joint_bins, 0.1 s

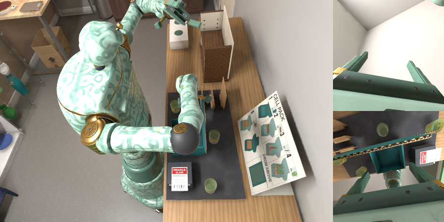R joints 108 17 -107 113 -106 87 -113, 347 -28 282, 0 0 -100, 0 -100 0, 110. L joints 89 81 -59 138 37 0 -51, 363 156 668, 48 -82 32, 63 7 -78, 110. Torso joints 490. Base. Camera 351 -621 1158, -10 57 -81, 99 1 -12

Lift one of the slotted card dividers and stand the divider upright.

128 128 128 128 128 128 128 255 128 128 131 129 154 101 155 255 128 128 128 128
